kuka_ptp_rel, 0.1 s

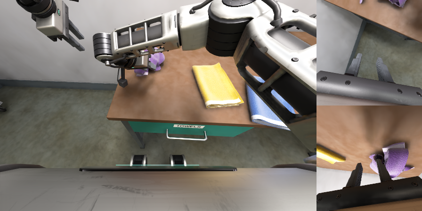R joints 96 -14 -108 71 -115 101 98, 500 39 872, 53 -48 -70, 35 88 -34, 36. L joints 103 61 -91 102 -97 80 -40, 519 292 972, 42 -2 -91, -90 -13 -41, 38. Torso joints 320. Base. Head 0 58. Camera 109 0 1179, 53 0 -85, 0 -100 0

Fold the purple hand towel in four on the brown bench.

R: PTP_REL {A1 -0.57, A2 -0.33, A3 -0.41, A4 -1.96, A5 -0.23, A6 -0.98, A7 -1.23}
